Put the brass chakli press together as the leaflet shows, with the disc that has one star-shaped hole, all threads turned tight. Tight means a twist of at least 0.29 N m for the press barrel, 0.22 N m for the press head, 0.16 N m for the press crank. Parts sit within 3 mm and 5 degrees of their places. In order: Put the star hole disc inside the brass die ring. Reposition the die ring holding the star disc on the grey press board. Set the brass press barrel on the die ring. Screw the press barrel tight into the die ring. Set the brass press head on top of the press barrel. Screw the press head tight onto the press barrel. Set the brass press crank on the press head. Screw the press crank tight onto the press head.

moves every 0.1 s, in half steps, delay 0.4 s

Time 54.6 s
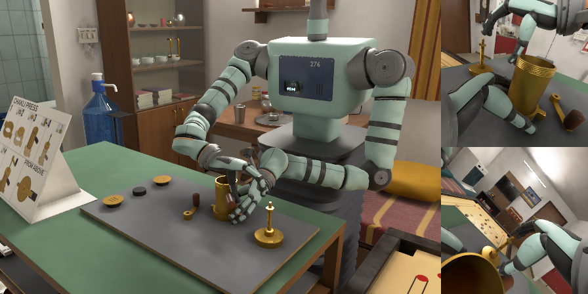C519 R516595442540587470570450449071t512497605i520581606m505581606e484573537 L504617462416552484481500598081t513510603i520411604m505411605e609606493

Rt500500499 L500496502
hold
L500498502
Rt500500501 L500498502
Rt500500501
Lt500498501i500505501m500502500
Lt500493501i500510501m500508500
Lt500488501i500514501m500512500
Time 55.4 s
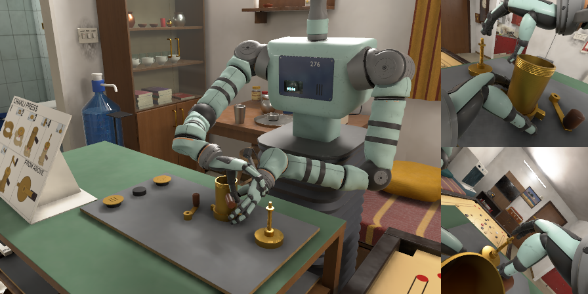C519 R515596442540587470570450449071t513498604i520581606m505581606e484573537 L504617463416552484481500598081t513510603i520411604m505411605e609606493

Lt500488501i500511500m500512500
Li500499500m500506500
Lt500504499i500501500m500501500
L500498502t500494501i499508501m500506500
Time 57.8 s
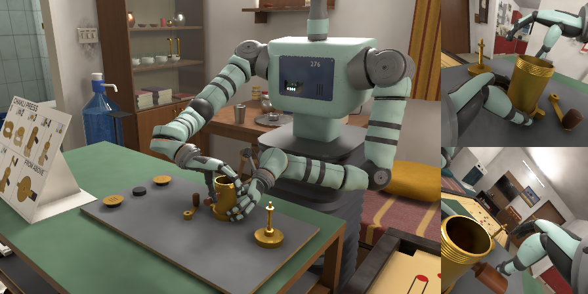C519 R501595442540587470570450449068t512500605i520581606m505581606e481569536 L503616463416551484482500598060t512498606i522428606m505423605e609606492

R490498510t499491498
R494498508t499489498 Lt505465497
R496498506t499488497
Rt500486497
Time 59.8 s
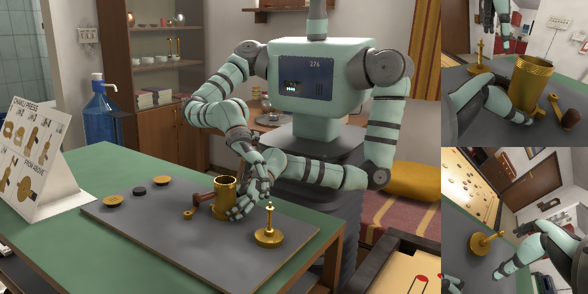C519 R521594437485596475537482409080t513492604i520585606m506585606e484568532 L503616463416551484482501598060t514499606i521428606m505424605e609606492

R514524496506514508500e532478477 L502500500
R502514500502504504500e508488490
R500506502e500494496
R500500502 Lt503465496i496515498
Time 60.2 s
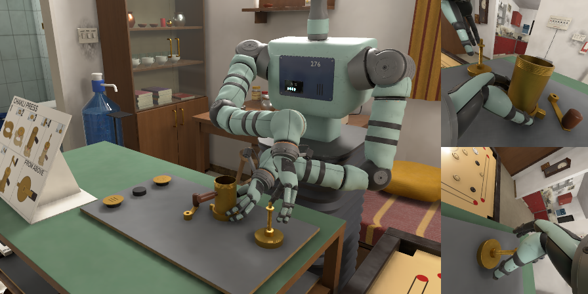C519 R532602433463593494508497400079t513493604i520585606m506585606e504565520 L503616463416551484482501598060t514499606i521428606m505424605e609605492

hold
hold
R500502502
R496510502e494494498
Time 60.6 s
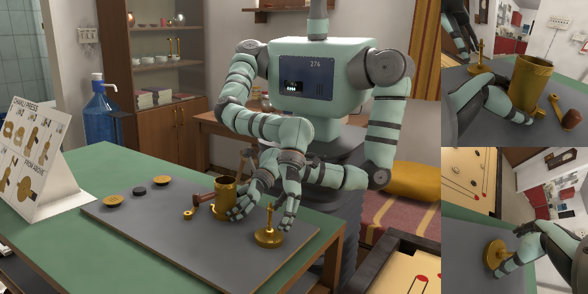C519 R532605433462592496507498400079t513493604i520585606m506585606e505564519 L503616463416551484481501598060t514499606i521429606m505424605e609605492

R492520502e488488496
R486528500e488486496
R484532500e492488498
R486532500e496498500
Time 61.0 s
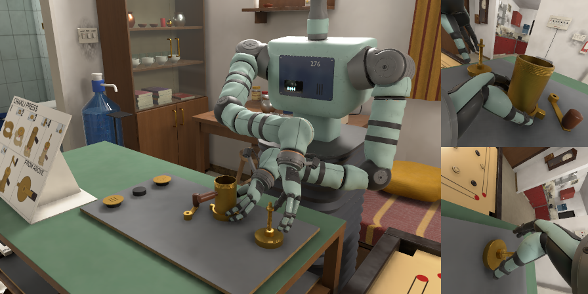C519 R531607433462592496507498400079t513493604i520585606m506585606e504563519 L503616463416551484481501598060t514499606i521429606m505424605e609605492

R488526500e500506502
R492520502e502508502
R494512502 Lt502465497m502519497
R498506502
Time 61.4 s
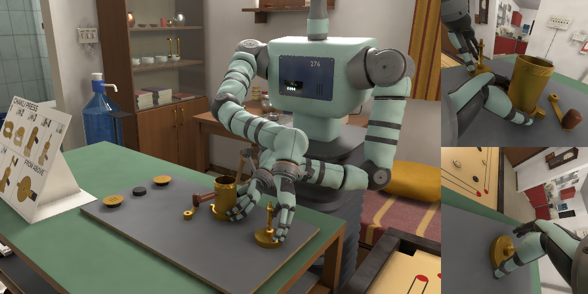C519 R528613433462592496507498400079t513493604i520585606m506585606e503561519 L503616463416551484481501598060t514499606i521429606m505424605e609605492

hold
hold
R500498500t500502500i500498500m500498500
Rt500507500i500492500m500493500
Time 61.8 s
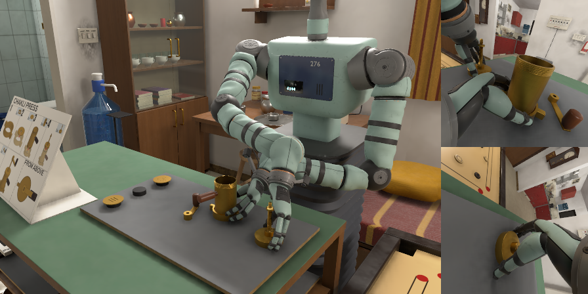C519 R527617433462592496507498400079t513493604i520585605m506585606e503562519 L503616463416551484481501598060t513499606i521429606m506424605e609605492

Rt500511500i500489500m500489500
Ri500488500m500490499
Rt499506499i500495500m500496500
Rt499495500i500494500m500502500
Rt500513501i500493501m499494500 Lt505465497i495514499
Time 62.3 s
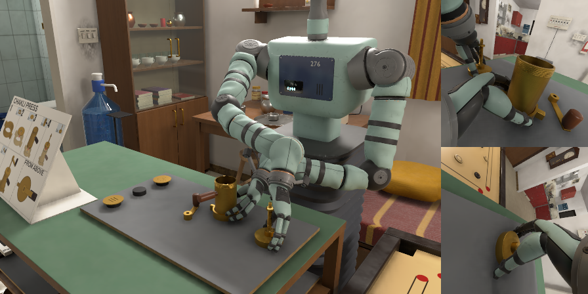C519 R527617432462592495507498400071t513498606i520582605m506581606e503562519 L503616463416551484481501598060t512499606i521429606m506424605e609605493

Rt501528498i499486501m499486498
Rt502540492i499480499m499480496
Rt502537493i499479499
Rm500480496
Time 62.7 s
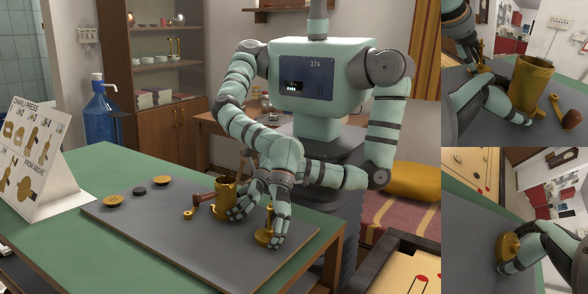C519 R527617432462592495507497400063t513501605i520577605m506577606e503562519 L503616463416551484481500598060t512499606i521429606m506424605e609605493

Rt501535493
hold
R500498504
R500492504
R500482504
R498464506500490500500
R494448510500478500500
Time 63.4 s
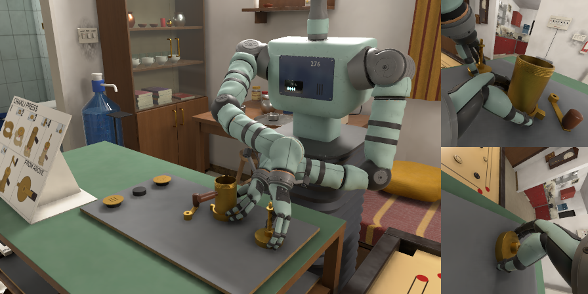C519 R527617432462592495507497400059t513505605i520577605m505577606e503562519 L503616463416551484481501598060t513499606i521429606m506424605e609605493

R490438516500460502500
R484434520500442502500
R479434526500430500500
R475438531500422500500
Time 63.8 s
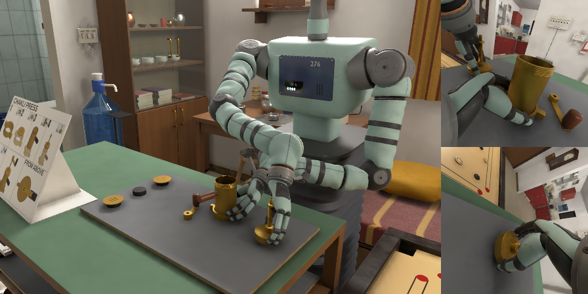C519 R526610433462592492515498401059t513504605i520576606m505576605e497560520 L503616463416551484481501598060t513499606i521429606m506424605e609605493

R473444535500418500500
R469450537500418500500
R465458539500420500500
R463466541500420498500
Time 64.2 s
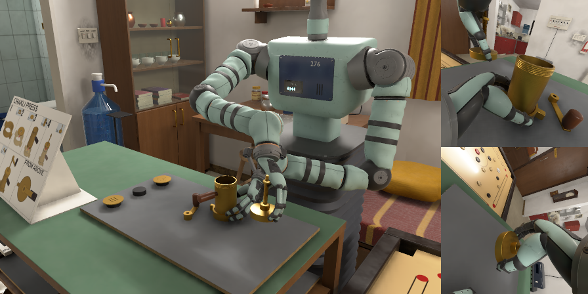C519 R523599438468592477555498416059t513504605i520576606m505576605e479552527 L503616463416551484481501598060t513499606i521429606m506424605e609605493

R459476545500418498500
R457484549498416498500
R455490551498418498500
R455496549500422498500
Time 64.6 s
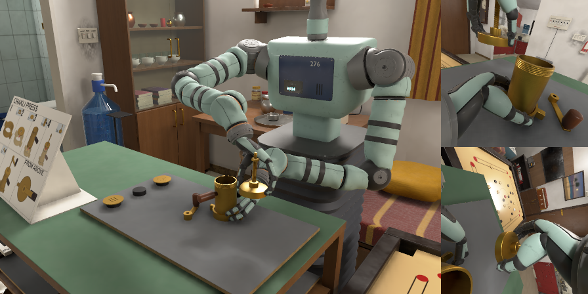C519 R516590445486591462593499464059t513504605i520576606m505576605e470547535 L503616463416551484481501598060t513499606i521429606m506424605e609605493

R463500541500432498500
R473502533500446500500
R482504522500466500500
R490504512502482500500
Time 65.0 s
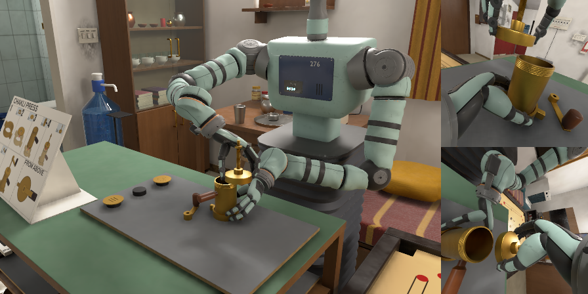C519 R506587456512591460597498525059t513504605i520576606m505576605e469549536 L503616463416551484481501598060t513499606i521429606m506424605e609605493

R496502506502492502500
hold
hold
hold
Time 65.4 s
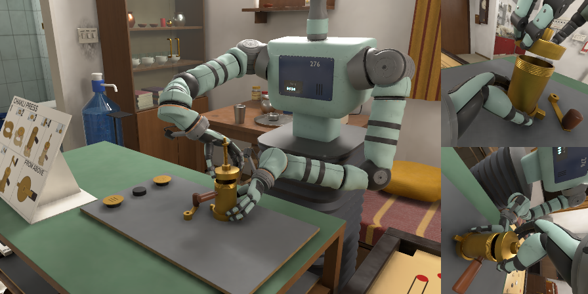C519 R501589462526590466583497556059t513504605i520576606m505576605e472548533 L503616463416551484481501598060t513499606i521429606m506424605e609605493

R504498502502500502500t500536493m501481497
R504502500504500504500
R504504500504500504500
R504504500504500504500
R504506502
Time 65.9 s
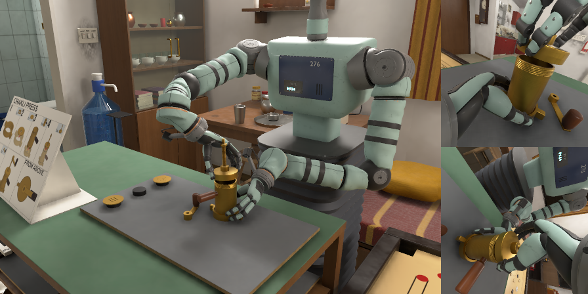C519 R501589463526591467581498558059t513504605i520576606m505576605e472548533 L503616463416551484481501598060t513499606i521429606m506424605e609605493

R504506502502500502500
R502506502t503536493i497480498
R500506502
R502504502
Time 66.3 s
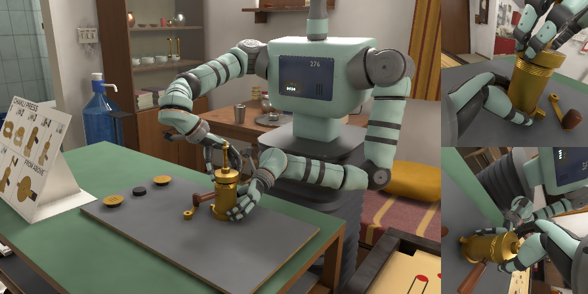C519 R501591462524592470581498558059t511504605i521576606m506576606e473548532 L503616463416551484481501598060t513499606i521429606m506424605e609605493

hold
hold
R502498502498522500500t504536493i498481499
R504498502498550500500 Lt506466497
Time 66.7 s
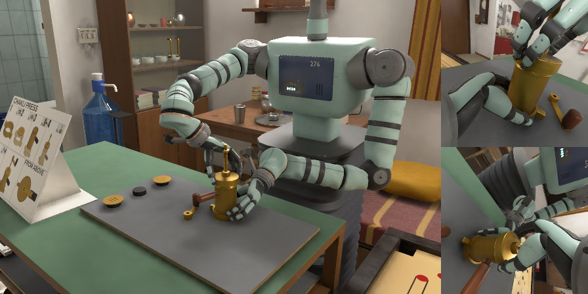C519 R501593463523593471581498558059t512504605i520576605m506576606e474548531 L503616463416551483481501598060t513499606i521429606m506424605e609605493

R504498504498578502500e446518575
R504498504496600502500
R504500504496610502500
R506500502496610502500
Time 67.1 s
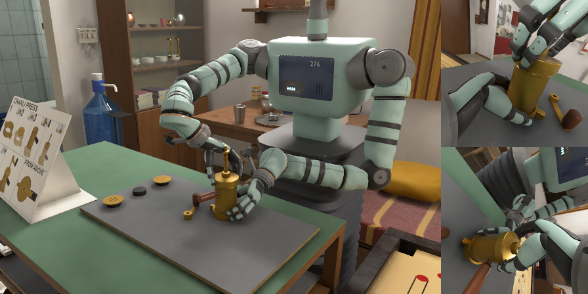C519 R501593463520593468588498548059t513504605i520576605m506576606e470551537 L503616463416551484481501598060t513499606i521429606m506424605e609605493

R508500502496606502500e481482528
R508500500496602502500e502514506
R508500498498602502500e522536482
R506498496498608502500
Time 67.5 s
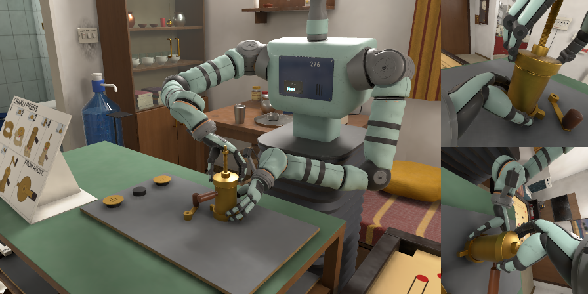C519 R501594463490592463597500474059t514505605i520577605m506576606e459550552 L503616463416551483481501598060t513499606i521429606m506424605e609606492

R504498494498612502500
R504498494498612502500t500535493i498479499
R502498494500612502500
R500498494502610504500
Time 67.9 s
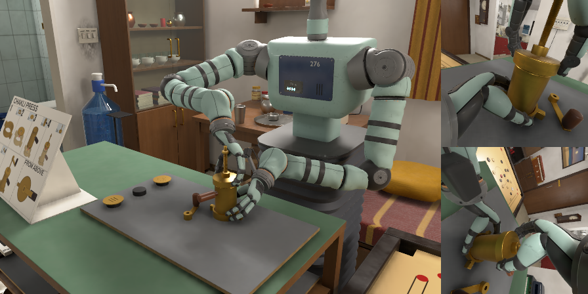C519 R502594463465592480549500413059t514505605i519577605m506576606e463555549 L503616463416551483481501598060t513499606i521429606m506424605e609605493

R500498494502592504500
R502498496500568504500e551488453
R500498500500540504500
R500496502
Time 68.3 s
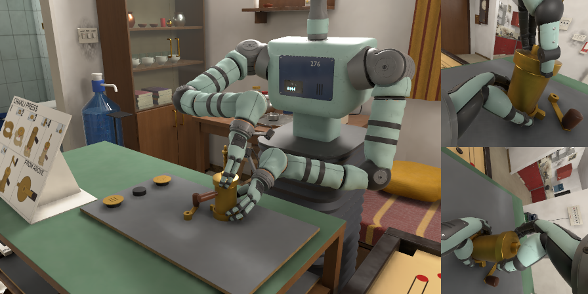C519 R502594462465592517457500410059t514505605i520576605m506576606e479561532 L503616463416551483481501598060t513499606i521429606m506424605e609605493

hold
hold
R500498502502498500500t500522498i499488500m500488499
R500498502502492500500t500504500i500498500m500498500
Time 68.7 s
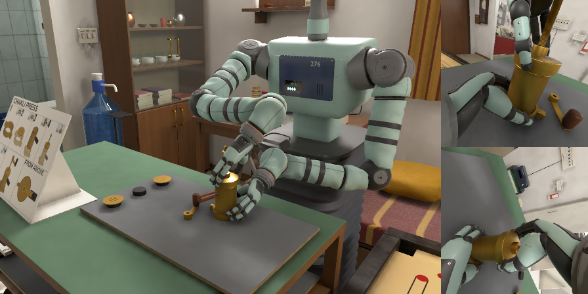C519 R502594462470591527430499429059t513504605i519576605m506576606e486559526 L503616463416551484481501598060t513499606i521429606m506424605e609606493

R502498504500476500500t500499500i500501500m500501500
R502498506500456500500t500499500i500502500m500502500
R502498508500426500500t499499500i500502500m500502500e439488545
R502498508500402498500t499498500i500502500m500502500
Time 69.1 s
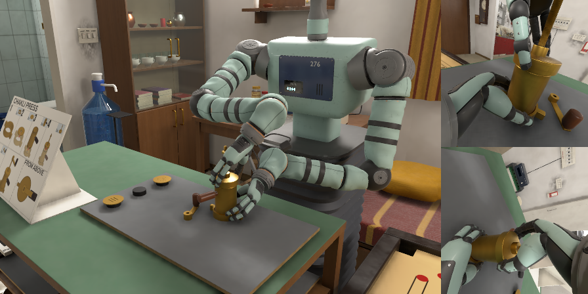C519 R502594462470591527431499427060t513504605i520576605m506576606e486559526 L503616463416551484481501598060t513499606i521429606m506424605e609605493

R500498508500392498500t500493500i500505500m500506500
R498498510500388500500t500495500
R496498508500388498500i500501500m500502499
R496498508502390498500m500499499
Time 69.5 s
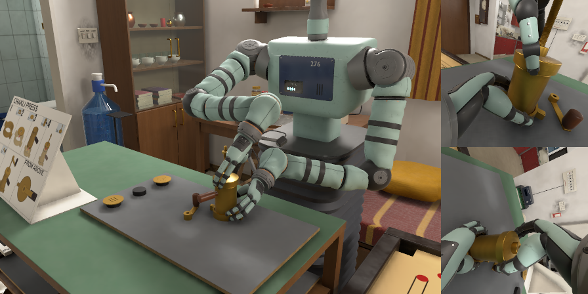C519 R502594462461591512469499405065t513501605i520579605m506579606e474558536 L503616463416551484481501598060t513499606i521429606m506424605e609605493

R496498506502396498500
R494496502500402496500m500499500
R490496498500400496500e502498496
R492494498500394496500e521524470
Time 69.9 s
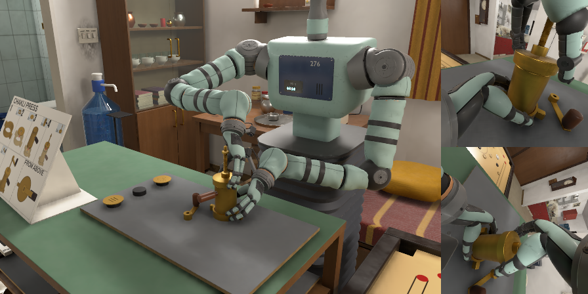C519 R502594463464591480551501414074t513496605i520583605m506583605e460551551 L503616463416551483481501598060t513499606i521429606m506424605e609605492

R498494498502390496500
R498496498502390496500
R500496498500404498500
R502494498500428500500
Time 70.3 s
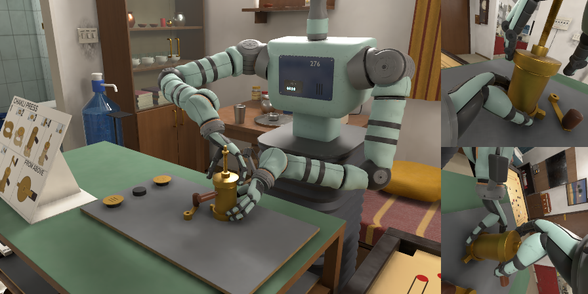C519 R501594463488591461597501474073t513496605i520582605m506582605e460549551 L503616463416551483481501598060t513499606i521429606m506424605e609605493

R502494498502458500500
R502496500502484500500
hold
hold
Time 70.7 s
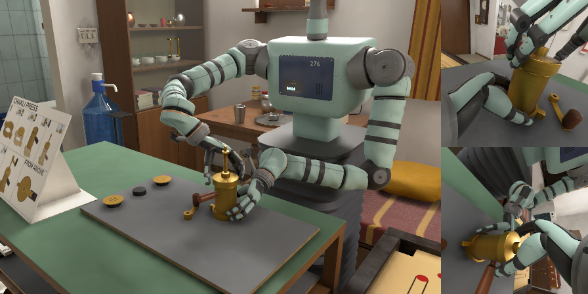C519 R501594463520591464588500548073t513496605i520582605m506582605e470548535 L503616463416551483481501598060t513499606i521429606m506424605e609605493

R502496502500504500500i500498500m500499500
R502496502500506500500t500506500i500494500m500493500
R502498502t500511500m500490500
R502498502500508502500i500494500m500495500
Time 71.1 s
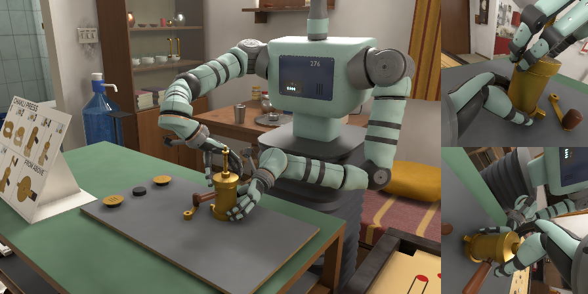C519 R501594463525591467581499559073t513496605i520582605m506582605e472548533 L503616463416551483481501598060t513499606i521429606m506424605e609605493

R502498502500522500500t500498500i500494500m500501500
R504498502500542500500t501511501i500492501m500493500
R504498504500572502500t502527498i499486500m499485498
R506498504500598500500t503539493i499482499m499480496
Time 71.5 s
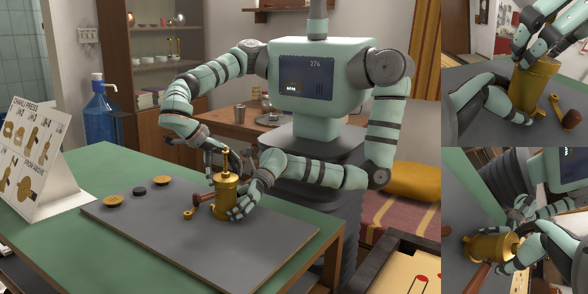C519 R501594463523591466583499556062t513502605i520577605m506577605e471548534 L503616463416551483481501598060t514499606i521429606m506424605e609605493

R506500502500610500500i498481499
R506500500498610500500i498480499
R508498500498604500500m500480497e483482524
R510500500498598498500m500479496e502516504
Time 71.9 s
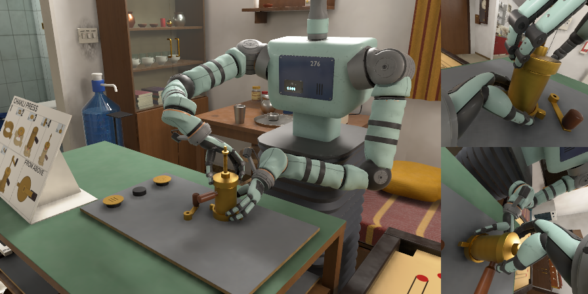C519 R501594463506592461599500516059t513504605i520575605m505576605e463551547 L503616463416551484481501598060t514499606i521429606m506424605e609605492

R508498496498600500500e520538484
R504498494498606500500e535540459
R504498492496612502500
R504496494498612502500
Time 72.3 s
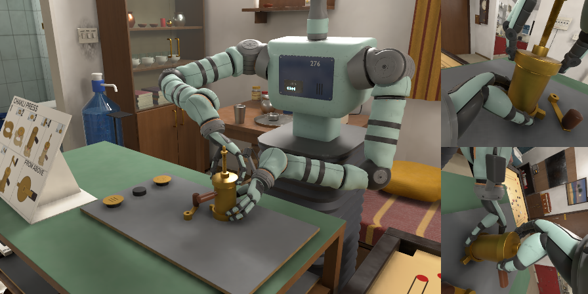C519 R502594463473592471574501433059t513505605i520576605m505577605e459549553 L503616463416551483481501598060t514499606i521429606m506424605e609605492

R500496494498612502500
R498496494498612504500
R500496496498594506500e577514436
R500496498500570504500e555496453
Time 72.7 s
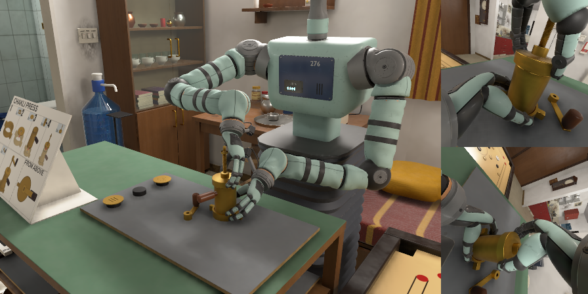C519 R502594463461592496511500401059t513505605i520576605m505577605e469556541 L503616463416551483481501598060t513499606i521429606m506424605e609605493

R498496500498542502500t500535493i498479498m500480496
hold
hold
R500496502500500500500
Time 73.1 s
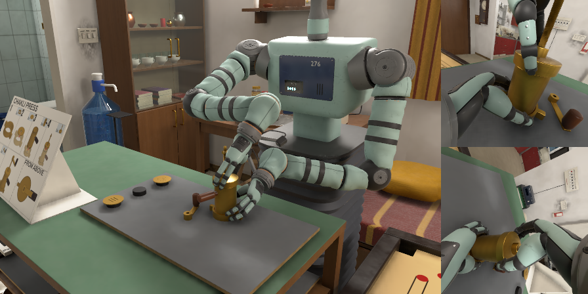C519 R502594462469591527435500424059t514505605i520576605m505576605e485559527 L503616463416551483481501598060t513499606i521429606m506424605e609606493

hold
R502496504
hold
hold
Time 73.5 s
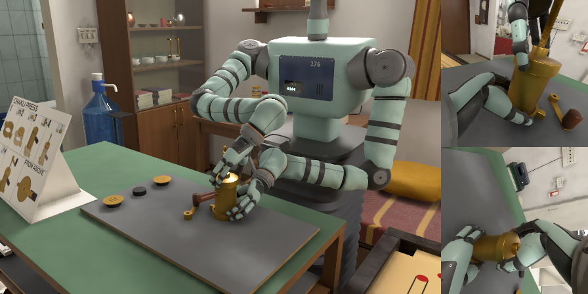C519 R502594462471591528430500429059t514504605i520575605m506576605e486559526 L503616463416551483481501598060t513499606i521429606m506424605e609606493

R502496504500498502500t500519499i499490500m500490499
R502496504500492502500t500501500i500500501m500499500e490490502
R502494504498474502500t500499500i500501500m500501500
R502496506498454500500t500499500i500501500m500501500
R502498508500426500500t499498500i500501500m500502500
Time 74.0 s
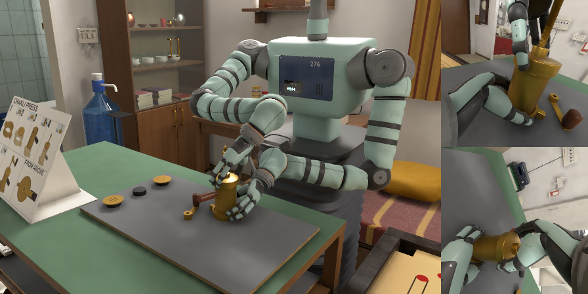C519 R502594462471591528430500429059t514504605i520575605m506576605e486559526 L503616463416551483481501598060t513499606i521429606m506424605e609606493

R502498508500402500500t499498500i500502500m500502500
R500496508500390498500t499494500i500505500m500505500
R500498510502388498500t499496500m500504500
R498498508500388498500i499502500m500502500
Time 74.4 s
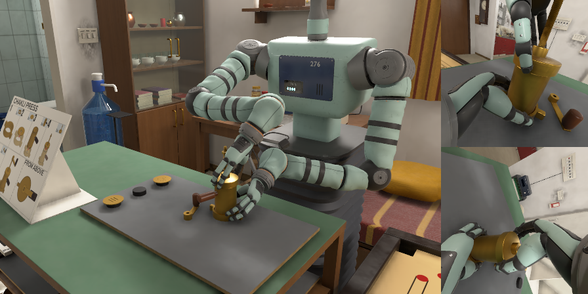C519 R502594462464591519451499413064t514502605i521578605m506578605e478558532 L503616463416551483481501598060t513499606i521429606m506424605e609605493

R498498506500388498500
R496496506500394498500
R494494502500400496500
R492496500500402496500
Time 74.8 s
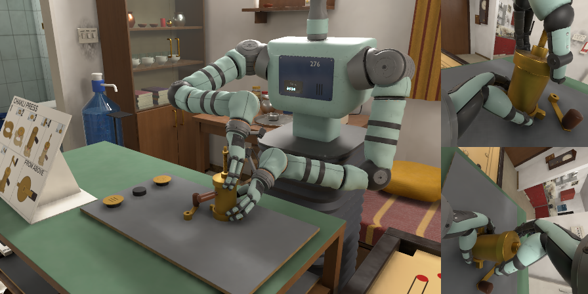C519 R502594463461591488531501405073t513497605i521583605m506583605e463553548 L503616463416551483481501598060t513499606i521429606m506424605e609605492

R494494498500398496500
R496494498500394496500
R498496496500390496500
R500496496500404498500
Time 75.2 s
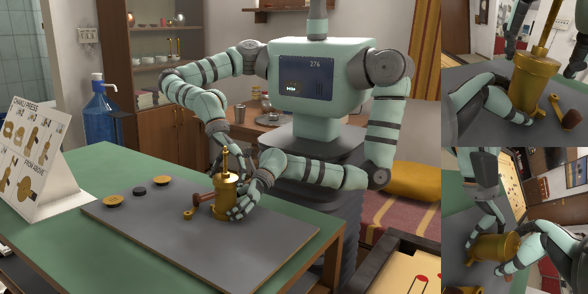C519 R501594463481592465589502455073t513497605i520582605m506583605e458547552 L503616463416551483481501598060t513499606i521429606m506424605e609605492

R502494498500426498500
R502496500500454500500
hold
R502496502500496502500
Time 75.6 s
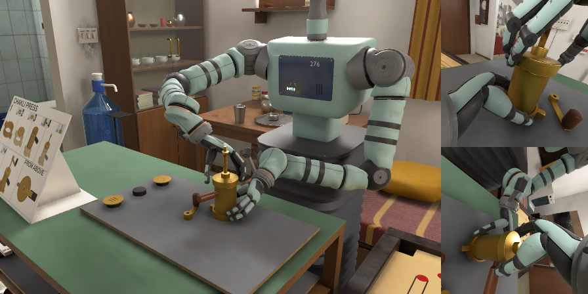C519 R501594463514591462594499533073t513497605i520582605m506583605e468549539 L503616463416551483481501598060t513499606i521429606m506424605e609606493

hold
Rt500499500
R502498500502502500500t500505500i500494500m500494500
R502498500502504500500t500511500i500489500m500489500
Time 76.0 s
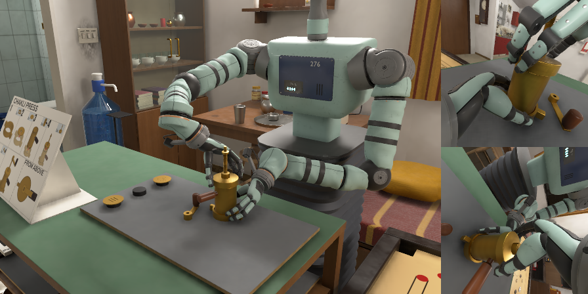C519 R501594463524591467581499558073t513497605i520582605m506583605e472548533 L503616463416551483481501598060t514499606i521429606m506424605e609606493

R502498500500506500500t500505501i500498501m500498500
R502496502498506500500t500515500i500494500m500494499
R502496502500516500500t501530497i499487500m500488498
R504498502500532500500t502536494i499482499m499483497
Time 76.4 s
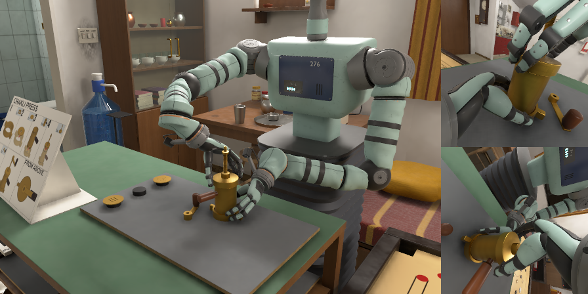C519 R501594463524592468582499558068t513499605i520579606m505579606e472548533 L503616463416551483481501598060t514499606i521429606m506424605e609606493

R506498504500558500500
R508498504500588500500t503535493i498481499m499481497
R508498504500606502500
R506498502498610502500 Lt505467497i495515498m501519498
